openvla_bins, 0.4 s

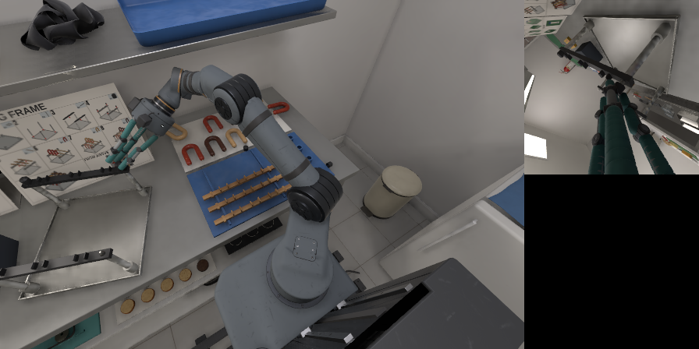R -425 -40 624, -66 75 3, 35 27 90, 25. Base. Camera 668, 0 -59 -81

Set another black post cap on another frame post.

128 132 133 128 128 128 30 128 128 128
